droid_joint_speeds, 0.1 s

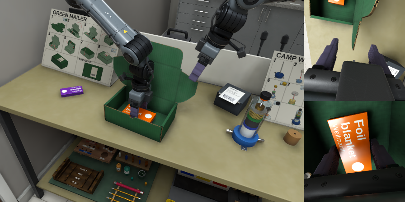R joints 67 24 -107 89 -63 -21 76, 402 -107 33, 0 0 -100, -98 21 0, 67. L joints 86 39 -100 123 -66 -4 70, 356 81 237, -6 -27 -96, -98 21 0, 66. Torso joints 591. Base. Camera 1032 44 599, -78 -13 -61, -23 97 8

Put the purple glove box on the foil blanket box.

[0.12, 0.08, 0.10, 0.23, -0.20, 0.02, 0.16, 0.29, 0.00, -0.01, 0.00, -0.01, 0.00, 0.00, 0.00, 0.30, 0.001, 0.000, 0.000, 0.00]
